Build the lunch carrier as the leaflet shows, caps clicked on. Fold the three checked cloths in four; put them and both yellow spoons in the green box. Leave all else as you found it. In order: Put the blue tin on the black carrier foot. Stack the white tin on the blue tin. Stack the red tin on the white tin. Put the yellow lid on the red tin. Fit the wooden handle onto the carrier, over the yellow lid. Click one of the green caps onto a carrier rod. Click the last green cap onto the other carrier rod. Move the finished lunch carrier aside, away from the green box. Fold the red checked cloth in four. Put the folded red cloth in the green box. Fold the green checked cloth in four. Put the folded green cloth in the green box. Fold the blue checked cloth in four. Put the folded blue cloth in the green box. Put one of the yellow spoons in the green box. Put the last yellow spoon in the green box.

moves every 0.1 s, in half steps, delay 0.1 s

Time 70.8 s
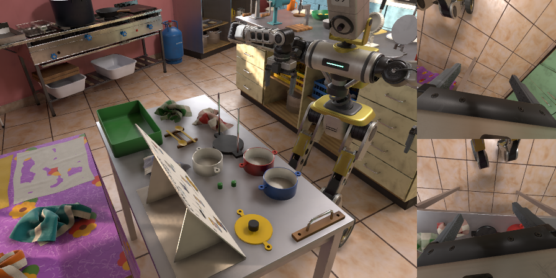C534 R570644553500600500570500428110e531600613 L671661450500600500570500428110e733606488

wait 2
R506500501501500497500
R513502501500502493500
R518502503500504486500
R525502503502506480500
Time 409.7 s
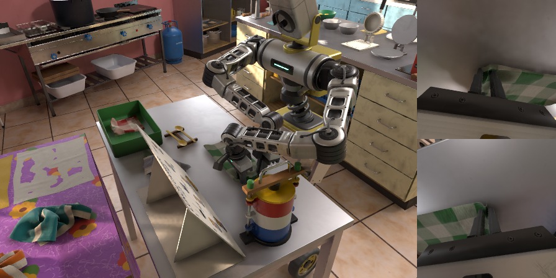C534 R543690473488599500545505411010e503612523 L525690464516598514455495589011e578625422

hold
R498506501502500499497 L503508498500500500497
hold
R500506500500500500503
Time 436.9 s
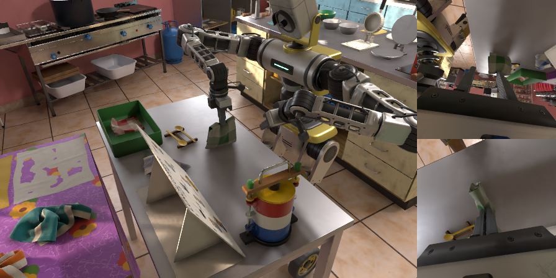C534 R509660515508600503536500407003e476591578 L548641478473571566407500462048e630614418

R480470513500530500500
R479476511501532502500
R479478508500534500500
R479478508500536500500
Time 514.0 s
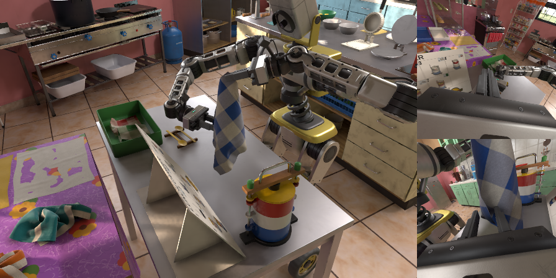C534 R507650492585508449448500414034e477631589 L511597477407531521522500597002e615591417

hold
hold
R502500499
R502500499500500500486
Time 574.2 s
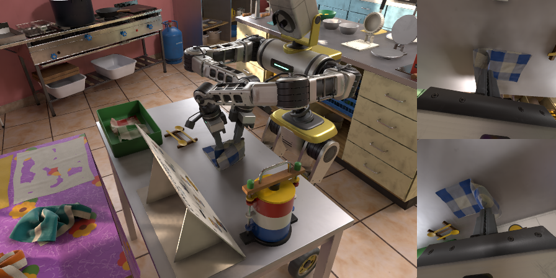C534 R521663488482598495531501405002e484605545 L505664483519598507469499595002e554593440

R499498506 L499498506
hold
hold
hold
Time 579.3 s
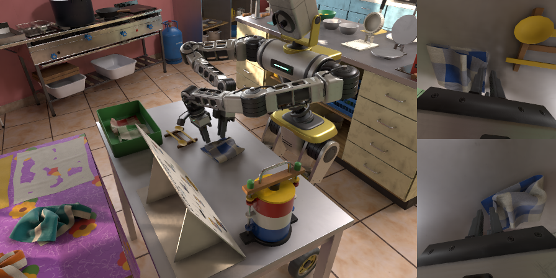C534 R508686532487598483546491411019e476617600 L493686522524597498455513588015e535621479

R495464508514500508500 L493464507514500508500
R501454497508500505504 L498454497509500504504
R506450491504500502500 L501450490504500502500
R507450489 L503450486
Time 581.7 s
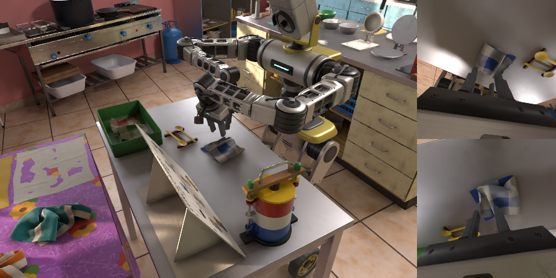C534 R511669521490599494551500414034e473607582 L506656491518596523424499565042e553610438

R512504462502494496500 L554470447507466493500
R510506463504494495500 L552474451509466492500
R508506464504494495500 L551474457510468494503
R509510469502496496500 L554478466511468495500
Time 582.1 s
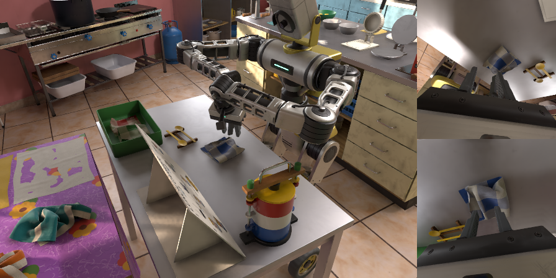C534 R513670512494600497555501416036e474607573 L518650480515593533410499543045e568610426

R508514471503496498500 L556480477514468496500
R507518474504496500500 L553482483514468496500
R507518474504496500500 L554484485515468498500e582496477
R506518475503498498500 L555484487515468498500
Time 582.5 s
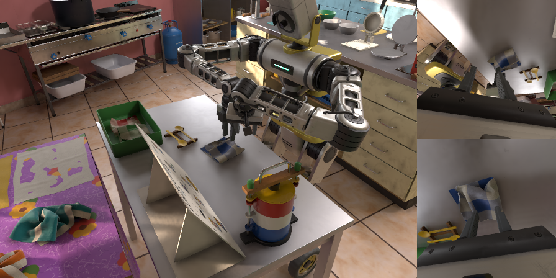C534 R515673506495600499558502418036e475609566 L530645475508589545402499520045e586611418

R506518475505498497500 L554482488515470498503
R505516478506496499500 L551484487515472498500
R506516480 L546488488513474499500
R504512483502498499500 L535490492511480498500
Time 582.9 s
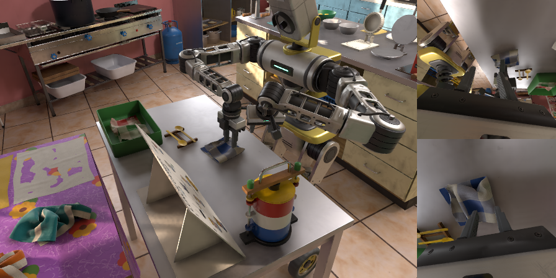C534 R516677501497600503559505420036e477612559 L541642472497583555400499496048e606611415

R503508489 L521492496506486499500
L508498497
R500502500500500500500 L503500498
R500500500
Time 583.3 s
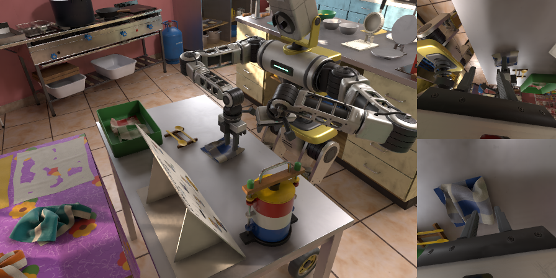C534 R517678499497600504560505420036e478613556 L545641471492581558401500488048e616611415

L500500500
R500500500500500500503
R500506500
R500512500
R500520500500498500500
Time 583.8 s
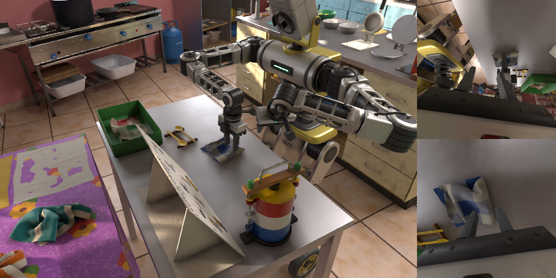C534 R517679499497600504560505420039e479614556 L545641471493581558401500488048e616611415

R502526499501496502500
R503526501
R501524502500498500503
R500522500
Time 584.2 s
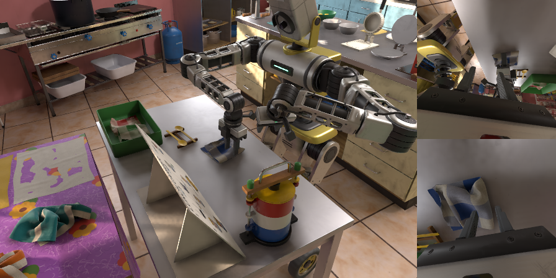C534 R517684499497600505561506421039e479616555 L545641471493581558401500488048e616611415

R500520500
R500514500
R500508500
R500504500
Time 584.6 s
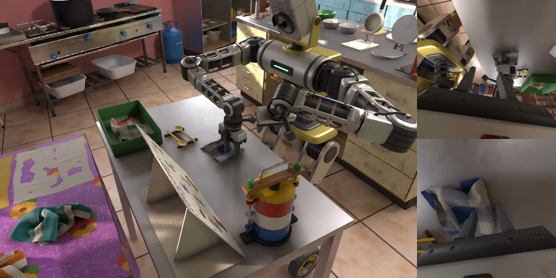C534 R517688499497600505562505421042e479619555 L545641471493581558401500488048e616611415

hold
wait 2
R500502500
R500504500
R500506500
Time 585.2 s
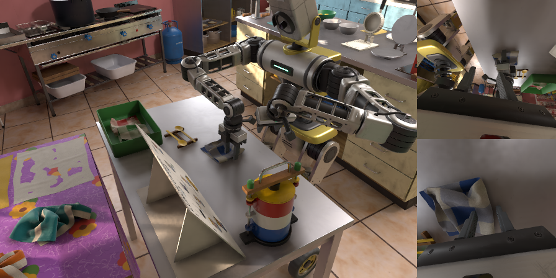C534 R517689499497600504562505422042e479619555 L545641471493581558401500488048e616611415

R498506501500500500493
hold
R498502504500500500493
R496500505
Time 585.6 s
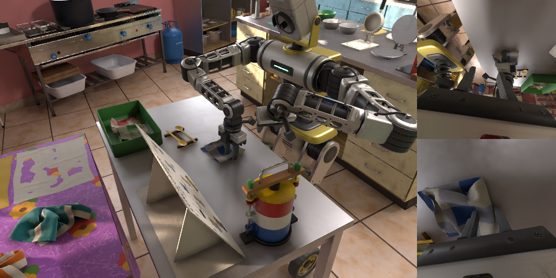C534 R517690499497600504562505422035e479619555 L545641471493581558401500488048e616611415

R496500505500500500492
R496502505
R496506505500500500494
R496506505
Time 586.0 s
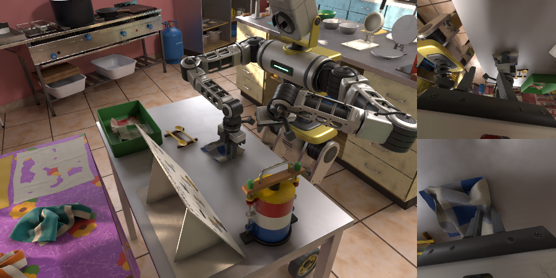C534 R516690500497600504562505422020e479619557 L545641471493581558401500488048e616611415

R496504505500500500495
R495504508
R495504508500500500495
R494504506500500500495
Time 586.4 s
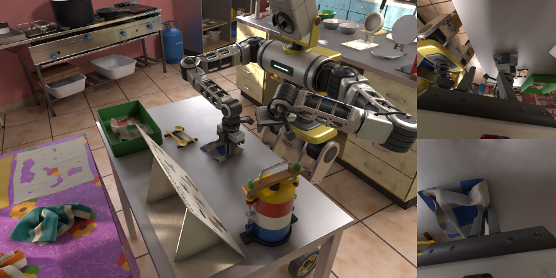C534 R515690501497600504562505422009e478620558 L545641471493581558401500488048e616611415

R494506506
hold
hold
hold
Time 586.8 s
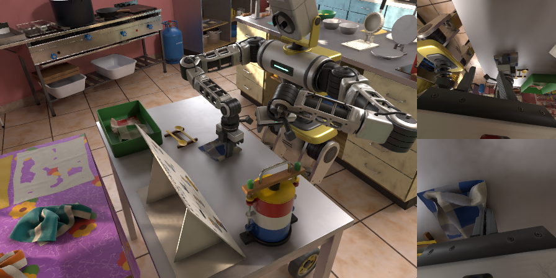C534 R515690502497600503562505422003e478619559 L545641471493581558401500488048e616611415

R498504501
R498502501503502501500
R498498501
R498494501
R498488501
R498484504
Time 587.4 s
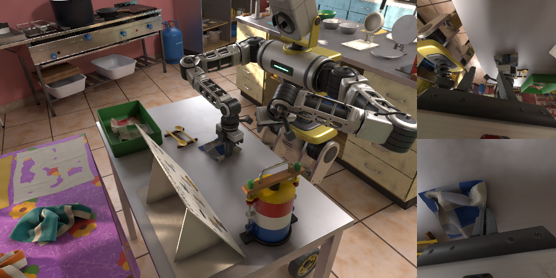C534 R514690502497600505561506421003e478619559 L545641471493581558401500488048e616611415

R494476506499502498500
R491468508496504498500
R487462510495504496500
R487460513497504495500
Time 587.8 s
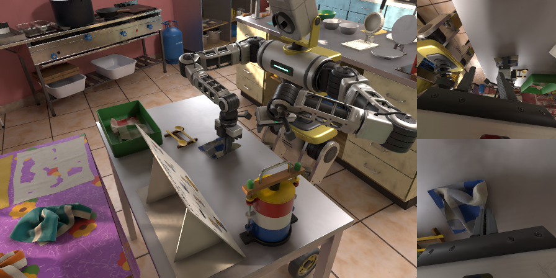C534 R513685503498600503560504420003e477616562 L545641471493581558401500488048e616611415

R485456517498506497500
R484454519499508498500
R482452521498510501500
R482452521500510500500
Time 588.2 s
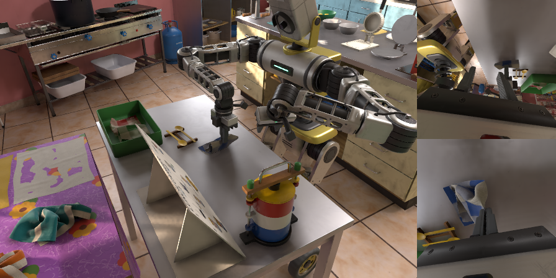C534 R510675507500600501556501417003e475612569 L545641471493581558401500488048e616611415

R481450519500512500500
R481450519500512500500
R483448515500514500500
R484446512503518501500
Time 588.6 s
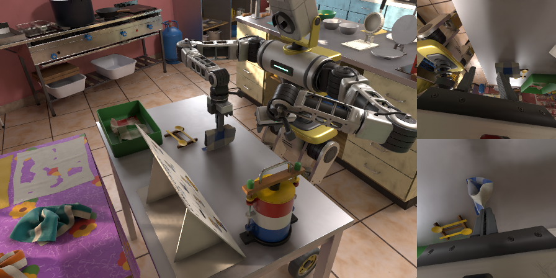C534 R506664511500600500549500413003e474606576 L545641471493581558401500488048e616611415

R485446510503520501500
R485446507500520500500
R485448507500520500500
R487454506500518500500
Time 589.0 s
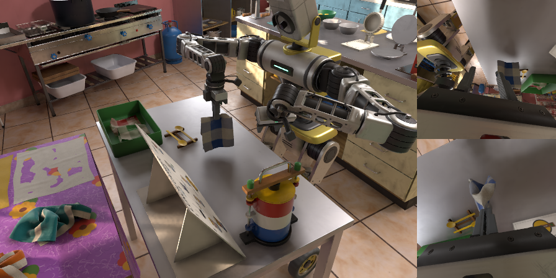C534 R503652514500600501536501407003e474600579 L545641471493581558401500488048e616611415

R490466504500514500500
R494478501500510500500
R497490502
R498496501
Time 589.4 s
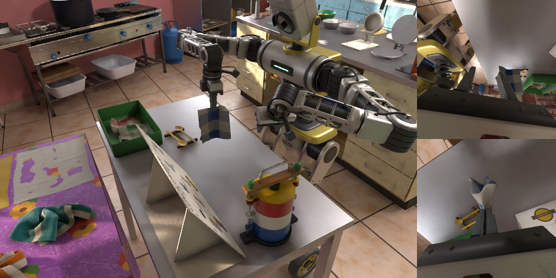C534 R501644515500600501526501403003e475597581 L545641471493581558401500488048e616611415

hold
hold
hold
hold
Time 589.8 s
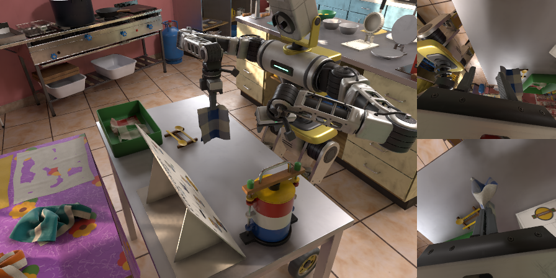C534 R500644515500600501525501403003e475597581 L545641471493581558401500488048e616611415

hold
hold
hold
hold
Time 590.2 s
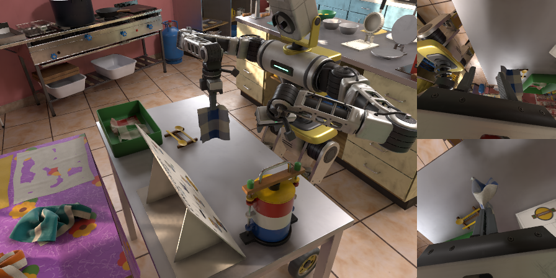C534 R500644515500600501526501403003e475597581 L545641471493581558401500488048e616611415

hold
hold
hold
hold
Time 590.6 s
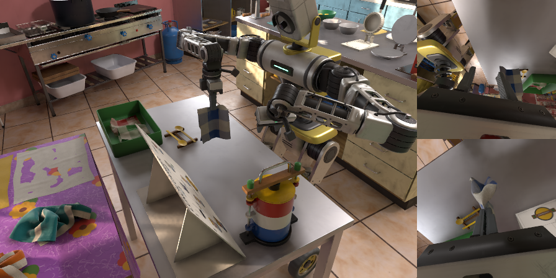C534 R500644515500600501526501403003e475597581 L545641471493581558401500488048e616611415

hold
hold
R491498501e502492503
R480494503
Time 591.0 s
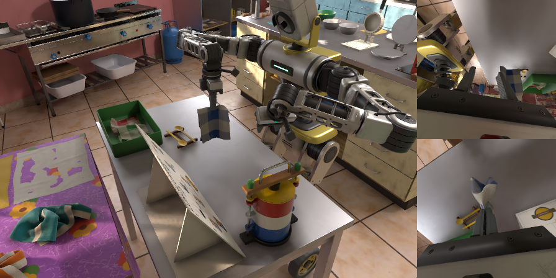C534 R500644515500600501526501403003e475597581 L545641471493581558401500488048e616611415

R466488507499500503500
R454482510
R440478509498500504500
R431474510499500506500
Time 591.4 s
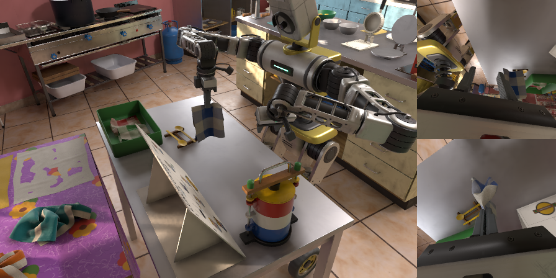C534 R494641516499600501526501403003e475595585 L545641471493581558401500488048e616611415

R427476515499500506500
R426478518498500504500
R425482523498500504500
R424488526
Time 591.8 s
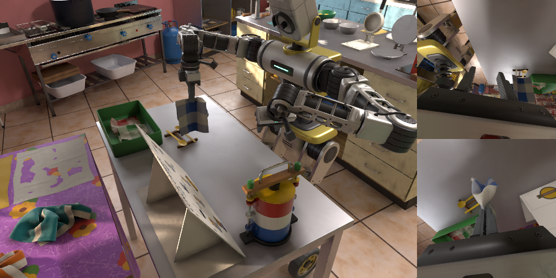C534 R478636519496600499526500403003e475595591 L545641471493581558401500488048e616611415

R426494529500500504500
R427496534
R428498536499500503500
R428498536498500504500
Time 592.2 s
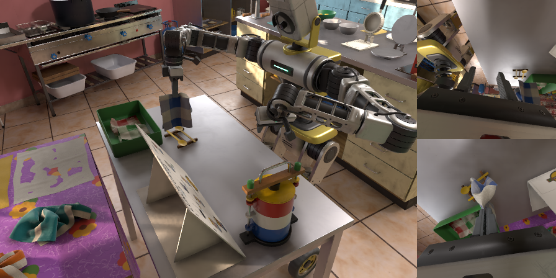C534 R462634526494600499526500403003e476596596 L545641471493581558401500488048e616611415

R428498536e503498517
R428498536500500504500e504496514
R430498534
R430498534499500503500
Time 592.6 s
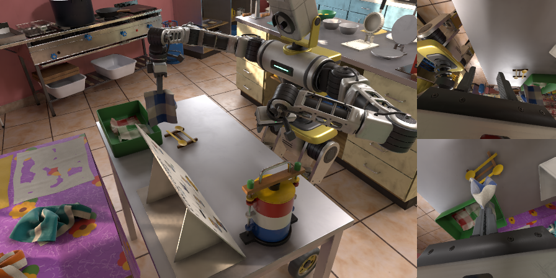C534 R446634534492600498526500403003e477597600 L545641471493581558401500488048e616611415

R432502535499500503500
R437504532499498503500
R442504532499498503500
R444506530499498503500
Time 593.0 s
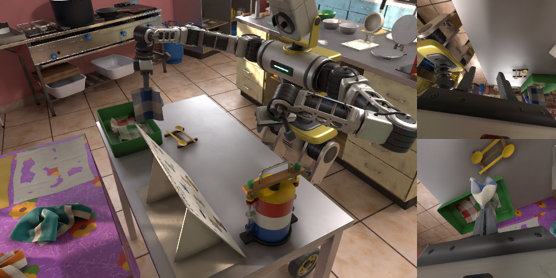C534 R431634542490599497527500404003e477598601 L545641471493581558401500488048e616611415

R445508532499498503500
R446508531501498502500
R448508530501496502500
R449508527
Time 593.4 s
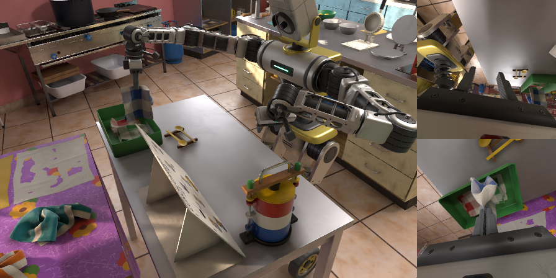C534 R419636549489599497528500404003e476598599 L545641471493581558401500488048e616611415

R453512527499498503500
R459516525
R467522523
R474526519
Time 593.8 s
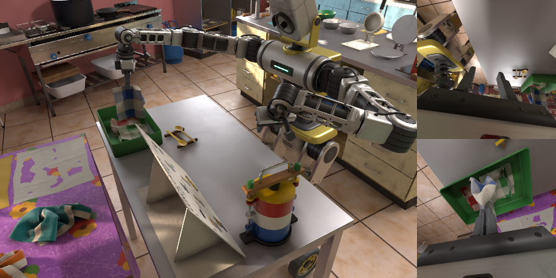C534 R409638555488599496530500405003e475599595 L545641471493581558401500488048e616611415

R482526513
R487522510
R493516507
R496510505
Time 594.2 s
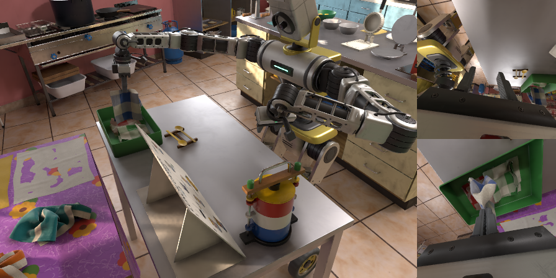C534 R405644559488599496531500405003e475601593 L545641471493581558401500488048e616611415

R498504501
R498502501500498500500
hold
hold
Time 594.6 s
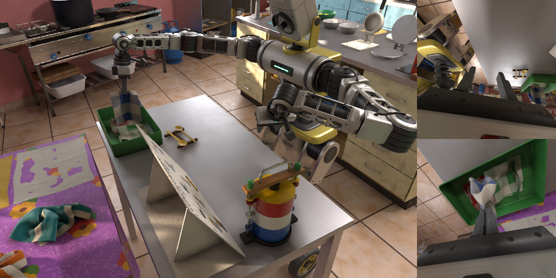C534 R404645559488599496531500405003e475602593 L545641471493581558401500488048e616611415

hold
R502504496
R503510493503500501500
R503518489
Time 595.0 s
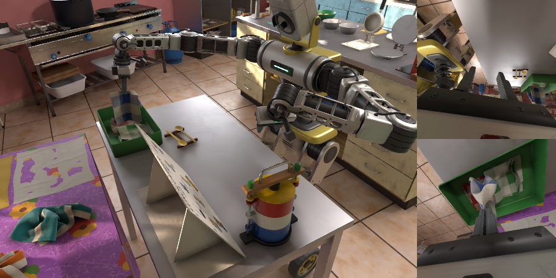C534 R404646559488599496531500405003e475602593 L545641471493581558401500488048e616611415

R505524485503498501500
R507530481506498501500
R507532477507498503500
R509532473507498503500
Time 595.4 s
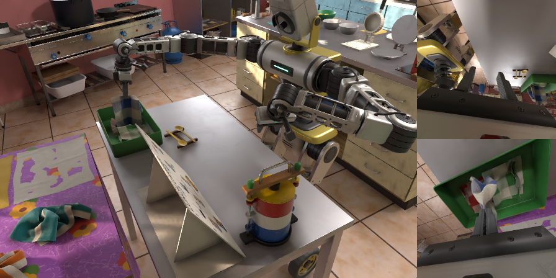C534 R405651556488599499532503405003e474604592 L545641471493581558401500488048e616611415

R512530474506498501500
R512530474506498501500
R510530475507498503500
R509532473507498503500
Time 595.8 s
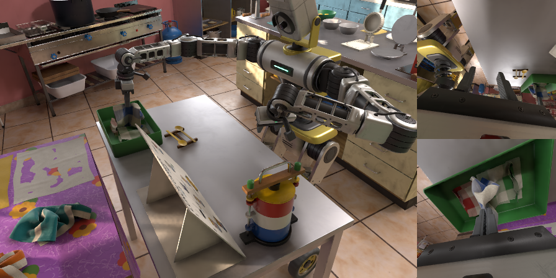C534 R407657550486599504534508406003e474606590 L545641471493581558401500488048e616611415

R511530472506498501500
R512530474507498503500
R512530474507498503500
R511528472507498503500
